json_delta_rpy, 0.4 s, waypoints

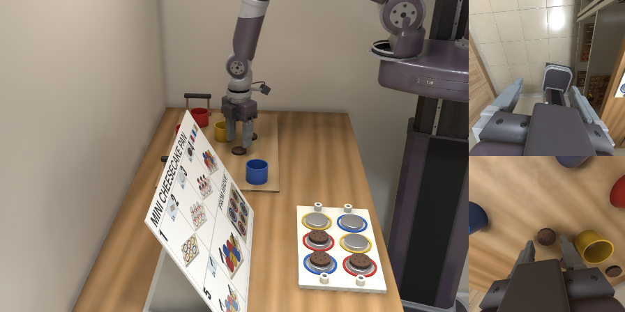R 130 -574 910, 0 1 -100, -45 -89 -1, 53. L 441 212 1093, 0 0 -100, 0 -100 0, 94. Base. Camera 1437 -150 1594, -84 -28 -47, -32 95 0

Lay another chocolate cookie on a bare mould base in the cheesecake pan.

{"right": {"position": {"x": -0.3, "y": 0.7, "z": -25.0}, "rotation": {"roll": -0.1, "pitch": 0.0, "yaw": -0.1}}, "left": {"position": {"x": 0.0, "y": -0.4, "z": 0.0}}, "base": {"forward": -0.1, "left": 0.1, "turn_left": 0.0}}
